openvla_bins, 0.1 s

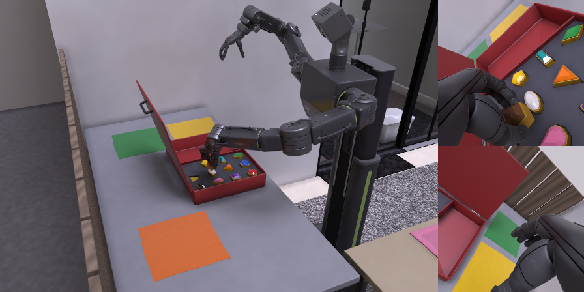R 63 -408 1709, 2 86 51, -96 15 -22, 81, tips 13 -10 103, 18 89 104, 3 89 105, -11 90 102, -24 88 86. L -24 70 1502, 3 86 51, 41 45 -79, 27, tips 13 -18 105, 20 -55 105, 5 -60 105, -8 -35 47, -18 -35 42. Base. Camera 951, -2 -86 -51

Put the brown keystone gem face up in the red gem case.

128 128 128 128 128 128 255 128 128 128 128 128 128 128 128 128 128 128 128 128 128 128 116 133 136 128 129 129 38 128 128 128 128 128 128 128 128 128 128 128 128 128 128 128 128 128 128
